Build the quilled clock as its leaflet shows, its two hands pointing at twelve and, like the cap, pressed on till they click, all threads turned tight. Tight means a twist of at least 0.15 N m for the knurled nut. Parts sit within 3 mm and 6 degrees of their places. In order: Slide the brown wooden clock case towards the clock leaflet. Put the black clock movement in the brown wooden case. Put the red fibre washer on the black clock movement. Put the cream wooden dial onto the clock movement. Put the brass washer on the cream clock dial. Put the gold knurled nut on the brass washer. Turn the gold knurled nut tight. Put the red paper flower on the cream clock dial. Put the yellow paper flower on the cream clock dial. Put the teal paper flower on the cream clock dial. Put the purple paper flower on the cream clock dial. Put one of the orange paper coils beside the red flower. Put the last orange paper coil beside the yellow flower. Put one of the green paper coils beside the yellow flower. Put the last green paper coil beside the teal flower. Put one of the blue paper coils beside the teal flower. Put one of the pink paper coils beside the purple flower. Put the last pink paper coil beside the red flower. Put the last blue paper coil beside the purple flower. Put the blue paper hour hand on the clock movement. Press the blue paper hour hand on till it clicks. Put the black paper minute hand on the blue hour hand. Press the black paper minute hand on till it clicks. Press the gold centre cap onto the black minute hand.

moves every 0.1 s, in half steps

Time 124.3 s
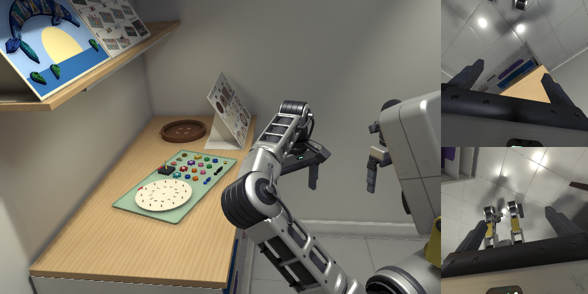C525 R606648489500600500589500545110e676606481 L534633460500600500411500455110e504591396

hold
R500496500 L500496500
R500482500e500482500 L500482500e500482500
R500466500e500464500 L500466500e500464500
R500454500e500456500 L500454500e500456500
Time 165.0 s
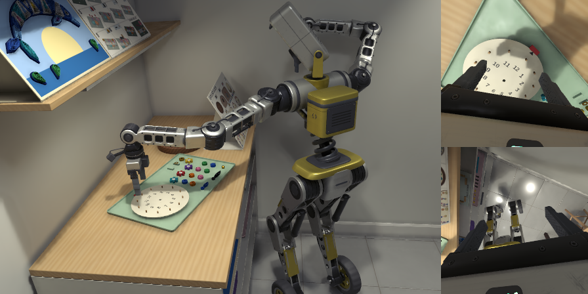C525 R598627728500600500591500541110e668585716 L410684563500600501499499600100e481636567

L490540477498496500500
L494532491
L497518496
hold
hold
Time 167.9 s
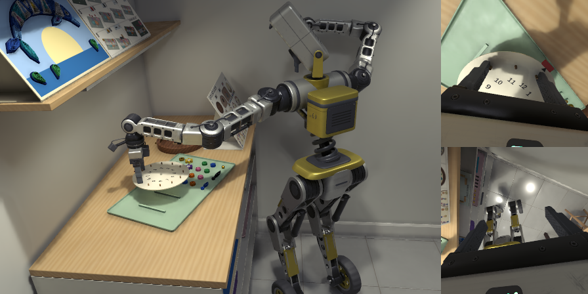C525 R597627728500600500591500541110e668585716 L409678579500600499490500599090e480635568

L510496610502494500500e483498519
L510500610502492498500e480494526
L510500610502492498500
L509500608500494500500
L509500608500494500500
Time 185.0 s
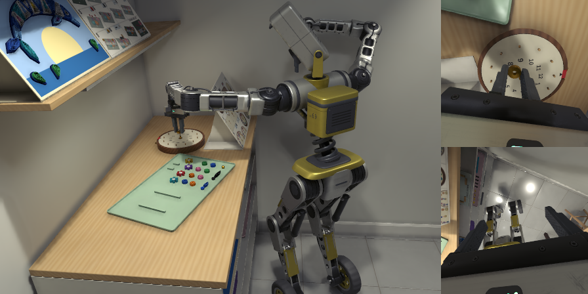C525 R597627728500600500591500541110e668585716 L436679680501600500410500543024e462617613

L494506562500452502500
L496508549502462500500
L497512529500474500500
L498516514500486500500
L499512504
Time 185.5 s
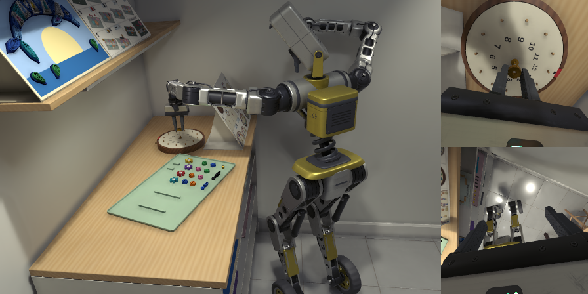C525 R597627728500600500591500541110e668585716 L435682692500600500401500513024e463616626

hold
L500500500
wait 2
L500502500
L500508500
L500516500
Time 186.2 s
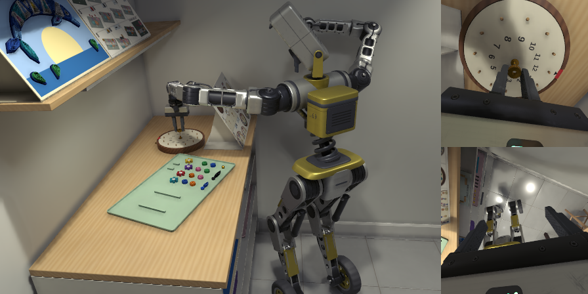C525 R597627728500600500591500541110e668585716 L435683692500600500401500512024e463617626

L500522500
L500524500
L500522500
L500520500
L500518500
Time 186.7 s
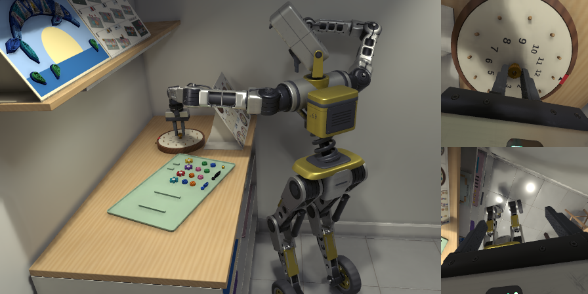C525 R597627728500600500591500541110e668585716 L435689692500600500401500513024e462619627

L500514500
L500510500
hold
hold
L500502500500546500500
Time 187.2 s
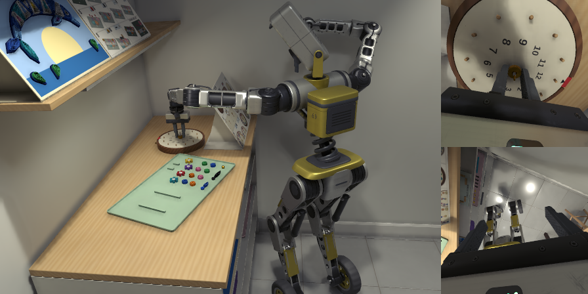C525 R597627728500600500591500541110e668585716 L435691692500600500401500513024e462619628

L500502500500592500500e500498502
L500502500500606500500
L500502500500608500500
L500502500500608500500
L500502500500608500500
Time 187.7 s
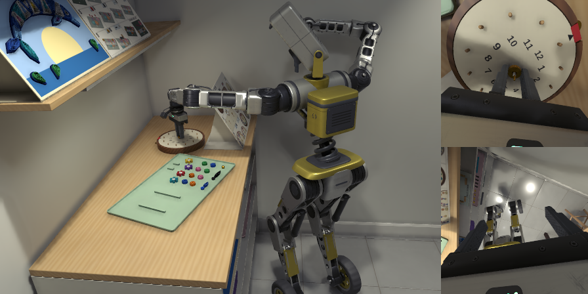C525 R598627728500600500591500541110e668585716 L435691692500600500453500588024e462620627

L500502500500610500500
L500502500500610500500e500500500
L500502500500608500500
L500502500500608500500
L500502498500608498500
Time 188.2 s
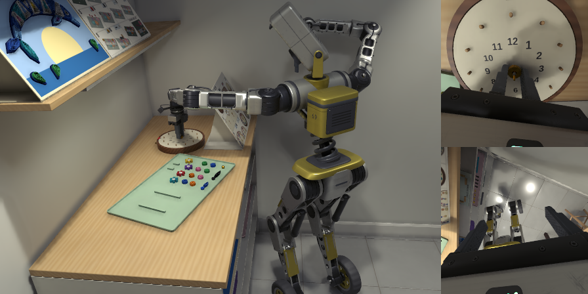C525 R598627728500600500591500541110e668585716 L435691692500600500553500585024e462621627

L500502498500608498500
L500502498500608500500e500496500
L500502500500610500500
L498502500500610500500
L498502500500608500500
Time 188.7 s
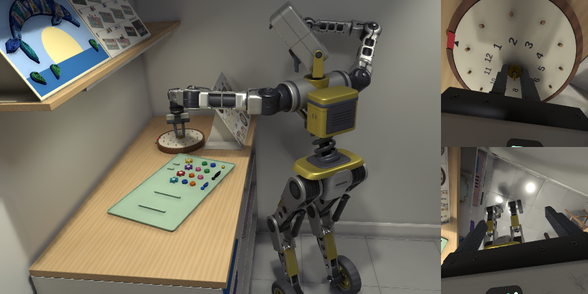C525 R598627728500600500591500541110e668585716 L435691692500600500600500498024e462621627

L498502500500608500500
L500502500500608500500
L500502500500608500500
L500502500500608500500
L498502500500610500500e500498502
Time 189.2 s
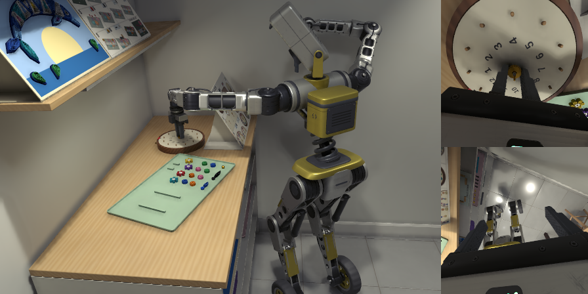C525 R598627728500600500591500541110e668585716 L435691692500600500549500413024e462623627

L498500500500610500500
L500500500500608500500
L500500500500608500500
L500500500500608498500
L500502500500602498500
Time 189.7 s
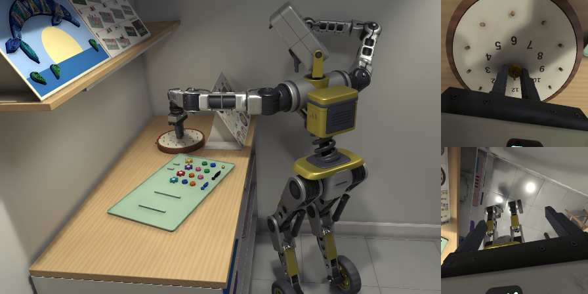C525 R597627728500600500591500541110e668585716 L435691692500600500450500413024e462623627

L500502498500564500500
hold
hold
hold
L500502498498500500510
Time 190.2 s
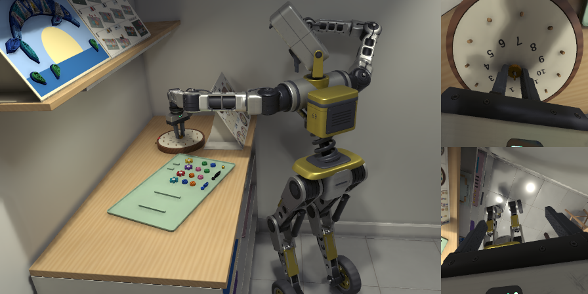C525 R598627728500600500591500541110e668585716 L435691692500600501428501431024e462624626

L500502498498500500508
hold
hold
L500498502500476500500e502490502
L500498502500432500500
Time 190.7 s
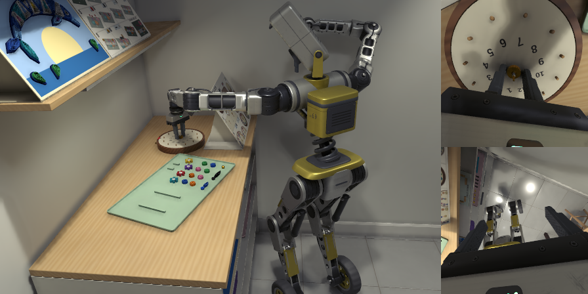C525 R597627728500600500591500541110e668585716 L435692692500600500439500421032e462623627

L500498502500400500500
L500500500500392500500
L500500500500392502500
L500500500500390502500
L500500500500390500500
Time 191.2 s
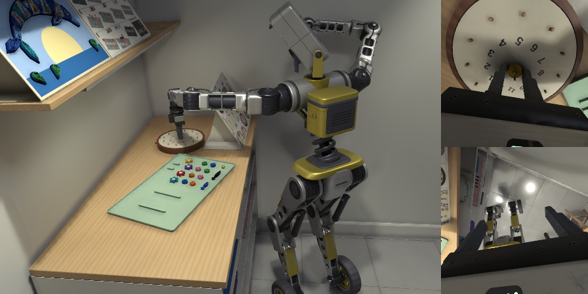C525 R597627728500600500591500541110e668585716 L435691692500600500537500407032e462623627

L500500500500392500500e502492500
L502500500500392500500
L500500500500392500500
L500500500500390500500
L500500500500390502500
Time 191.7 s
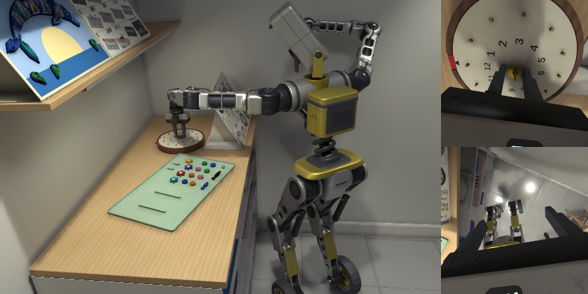C525 R597627728500600500591500541110e668585716 L435691692500600500599500484032e462622627

L500500500500392502500
L500500500500392500500e501492504
L500500500500392500500
L500500500500390500500
L500500500500390500500
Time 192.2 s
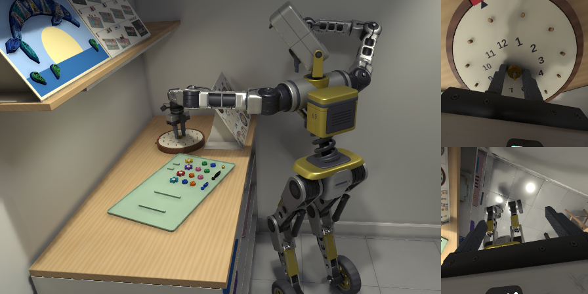C525 R597627728500600500591500541110e668585716 L435692692500600500563500577032e462621627

L500500500500392500500
L500500500500392502500
L500500500500392502500e500492502
L500500500500390500500
L500500500500390500500
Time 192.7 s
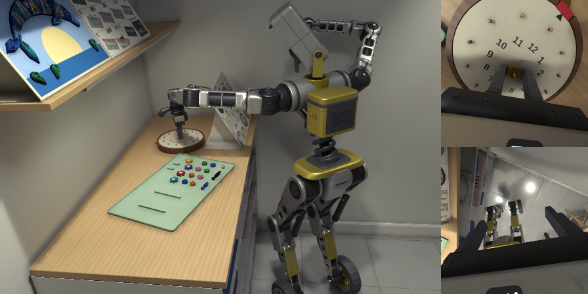C525 R598627728500600500591500541110e668585716 L435692692500600500465500594032e462620627

L500500500500392500500
L500500500500392500500
L500500500500392500500
L500500500500392500500e501494504
L500500500500416500500
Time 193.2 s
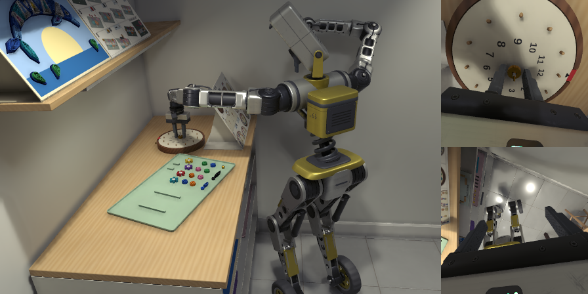C525 R597627728500600500591500541110e668585716 L435692692500600500402500521032e463619628

L500500500500460500500
L500500500500490500500
hold
L500500500500500500489
hold
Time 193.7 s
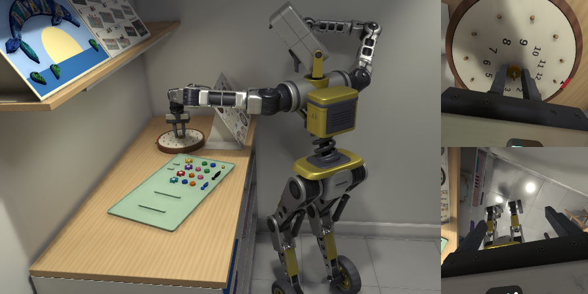C525 R597627728500600500591500541110e668585716 L435691692500600500401500510024e463619628

hold
hold
L500500500500526500500
L500500500500570500500
L500500500500600500500
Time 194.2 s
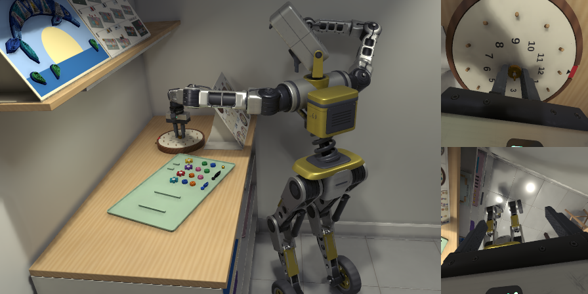C525 R597627728500600500591500541110e668585716 L435691692500600500410500544024e462620628

L500500500500608500500
L500500500500608500500e500498500
L500500500500608500500
L500500500500610500500
L498500500500610500500
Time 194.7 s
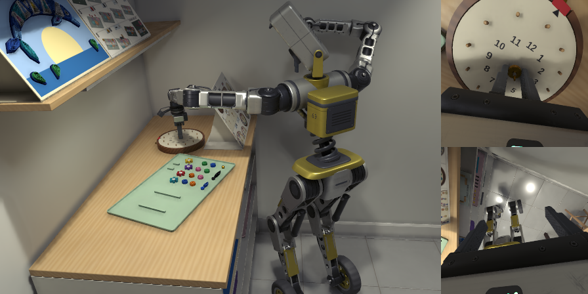C525 R597627728500600500591500541110e668585716 L435691692500600500493500600024e462620627

L498500500500608500500
L498500500500608500500
L500500500500610500500
L500500500500610500500e502496498
L500500498500608500500
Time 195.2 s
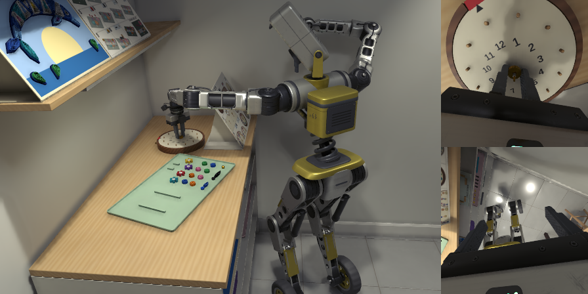C525 R598628728500600500591500541110e668585716 L435691692500600500582500557024e462621627

L500502498500608500500
L500502498500610500500
L500502498498610500500
L500502498498610500500
L500500498500610500500e500496500
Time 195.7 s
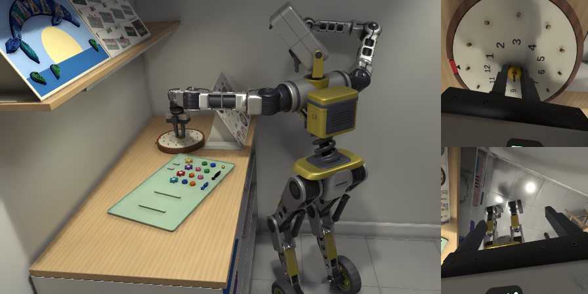C525 R598627728500600500591500541110e668585716 L435692692500600500590500457024e462622627

L500500498500608500500
L500502498500608500500
L500502500498610500500
L498500500498610500500
L498500500500608500500
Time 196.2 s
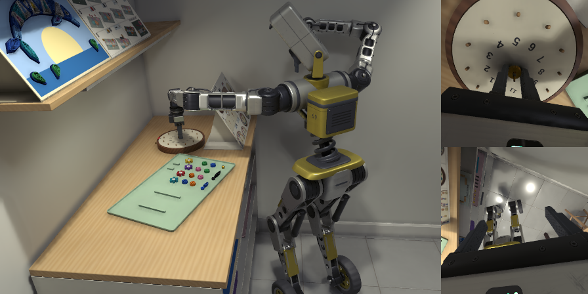C525 R598627728500600500591500541110e668585716 L435692692500600500509500400024e462623627

L498500500500608500500
L498502500500610500500e500500502
L498502500500610500500
L498500500500584500500
L498500500500540500500
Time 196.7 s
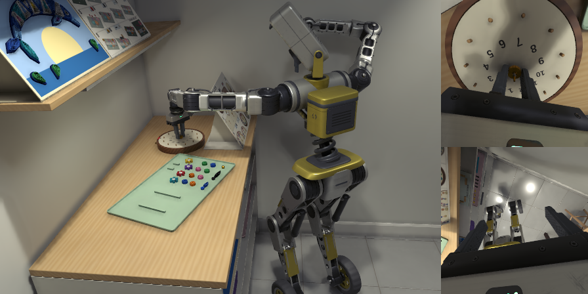C525 R597627728500600500591500541110e668585716 L435692692500600500428500431024e462623626

hold
hold
L500500502500498500510
L500500502500498500508
hold
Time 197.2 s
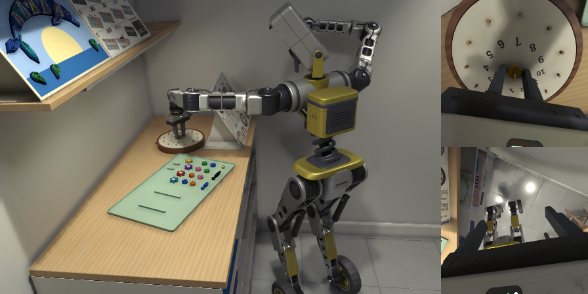C525 R597627728500600500591500541110e668585716 L435692692500600500427500431032e462623627

L500500500
L500500500500492500500
L500500500500454500500
L500500500500414500500
L500500500500396500500e500494502
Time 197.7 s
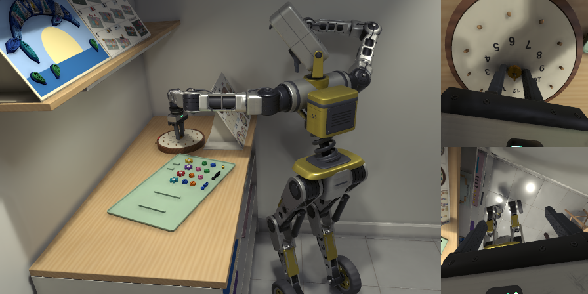C525 R597627728500600500591500541110e668585716 L435692692500600500464500407032e462623627

L500500500500390500500
L500500502500390502500
L500502500500392502500
L500500500500392500500
L500500500500390500500e502490502
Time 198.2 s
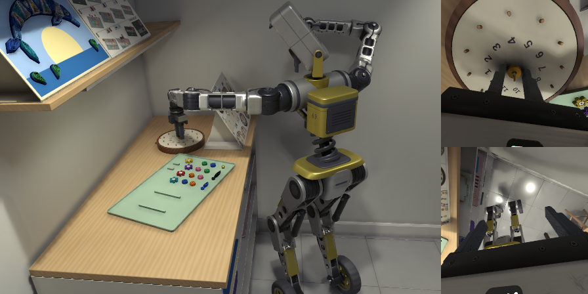C525 R597627728500600500591500541110e668585716 L435692692500600500563500422032e462623627

L500500500500390500500
L500498500500392500500
L500500500500390500500
L500500500500390500500
L500500500500392500500
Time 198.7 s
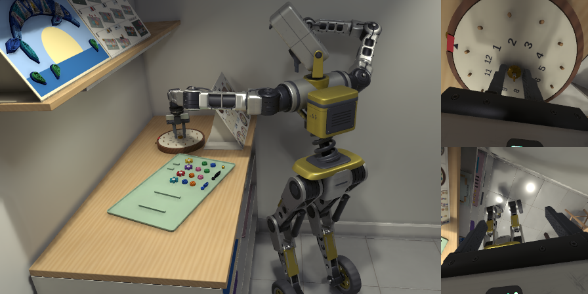C525 R597627728500600500591500541110e668585716 L435692692500600500599500515032e462622627

L500500498500392500500
L500500498500390500500
L500500500500390500500e500494502
L500500502500392500500
L500500502500392502500
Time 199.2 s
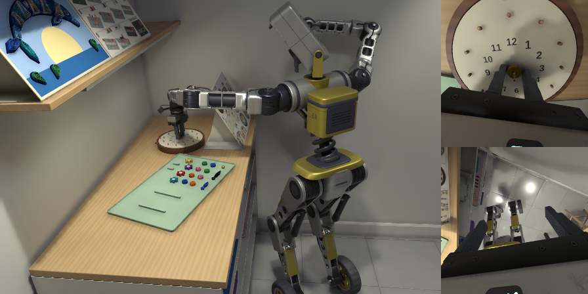C525 R597627728500600500591500541110e668585716 L435692692500600500537500593032e462621627

L500500500498390500500
L500500498500390500500e500492502
L500500500500390500500
L500500500500392500500
L500500500500392500500
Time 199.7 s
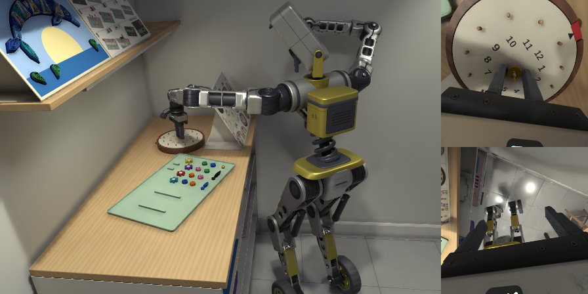C525 R597627728500600500591500541110e668585716 L435692692500600500439500579032e462620627

L500500500500390500500
L500500500500390500500
L500500500500398500500
L500500500500438500500e501492504
L500500500500478500500
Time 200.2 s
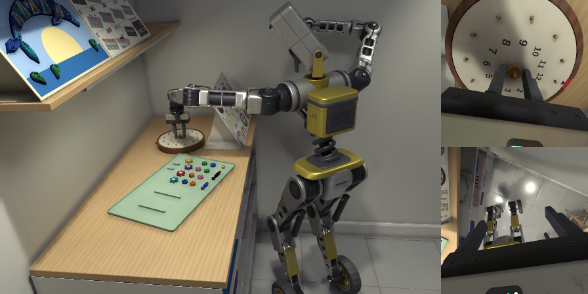C525 R597627728500600500591500541110e668585716 L435692692500600500401500510032e462619628

hold
L500500500500502500489
hold
hold
hold
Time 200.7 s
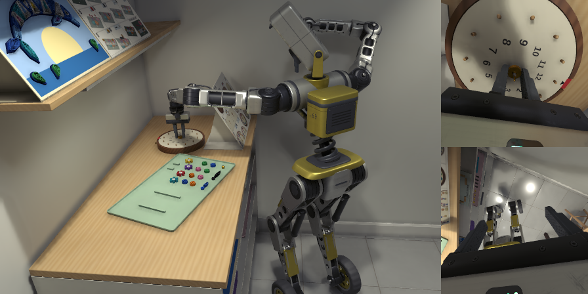C525 R597627728500600500591500541110e668585716 L435692692500600500401500510024e463619628

L500500500500508500500
L500500500500546500500
L500500500500586500500
L500500500500604500500
L500500500500608500500
